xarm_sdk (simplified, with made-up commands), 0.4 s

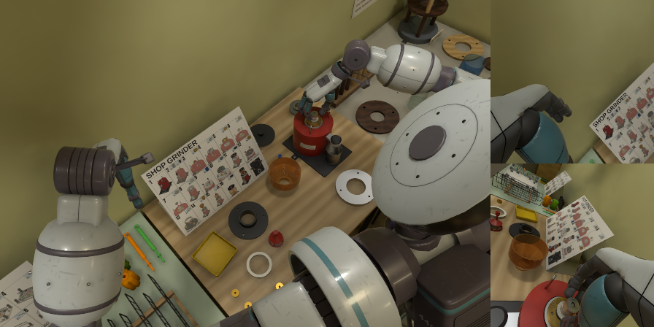R 666 -177 200, 1 4 -100, 24 97 4, 30, tips 22 34 153, 34 83 155, 9 84 155. L 519 480 508, 0 0 -100, -100 0 0, 119, tips 21 14 152, 30 -130 154, 6 -130 154. Base. Camera -4 361 1208, 51 -18 -85, -45 -89 -9
right.set_servo_cartesian([666.4, -177.4, 200.0, 177.6, -0.2, 166.1])
right.set_gripper_position(212)
right.move_thumb(21.7, 33.5, 153.2)
right.move_index(33.9, 83.0, 155.0)
right.move_middle(9.1, 84.3, 154.7)
left.set_servo_cartesian([518.8, 480.4, 508.0, 179.9, -0.1, -90.0])
left.set_gripper_position(850)
left.move_thumb(21.4, 13.5, 151.9)
left.move_index(29.9, -129.6, 153.6)
left.move_middle(5.7, -130.1, 154.5)
base.move(0.0, 0.0, 0.0)

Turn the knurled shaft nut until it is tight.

right.set_servo_cartesian([664.7, -174.2, 200.9, 177.6, 0.5, 173.7])
right.set_gripper_position(136)
right.move_thumb(21.6, 38.2, 153.4)
right.move_index(33.8, 76.8, 154.9)
right.move_middle(9.5, 77.8, 154.6)
left.set_servo_cartesian([517.3, 479.6, 509.2, 180.0, -0.1, -90.0])
base.move(0.0, -0.3, 0.0)
